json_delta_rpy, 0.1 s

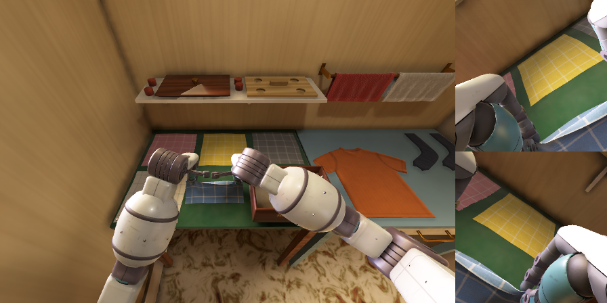R 601 -43 97, 0 0 -100, 100 0 0, 0, tips 22 47 154, 30 66 155, 6 65 155. L 605 137 97, 1 1 -100, -100 0 -1, 0, tips 17 -47 154, 26 -63 155, 5 -62 155. Base. Head 0 46. Camera 187 0 683, 70 0 -72, 0 -100 0

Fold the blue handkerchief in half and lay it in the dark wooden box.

{"right": {"position": {"x": -0.7, "y": -0.8, "z": 8.3}}, "left": {"position": {"x": 0.3, "y": -0.1, "z": 9.2}, "rotation": {"roll": 0.0, "pitch": -0.2, "yaw": 0.0}}}
